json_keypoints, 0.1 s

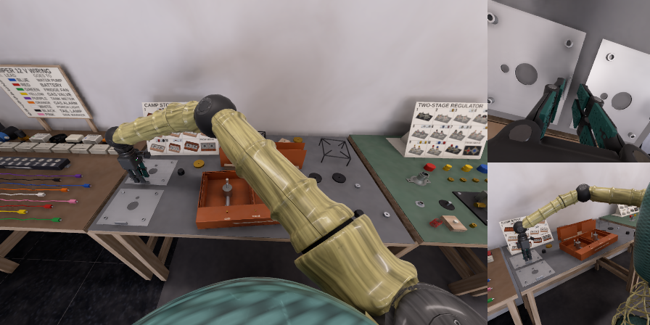R 844 266 57, 0 0 -100, -94 35 0, 25. Base. Head -18 43. Camera 130 -26 694, 70 -23 -68, -31 -95 0
{"arm": {"points": [843.3, 266.2, 176.6, 864.6, 258.4, 56.6, 822.4, 274.2, 56.6]}, "base": [0.0, 0.0, 0.000], "head": [-0.312, 0.744]}

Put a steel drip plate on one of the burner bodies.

{"arm": {"points": [843.9, 266.0, 173.5, 865.2, 258.3, 53.5, 822.9, 274.1, 53.5]}}
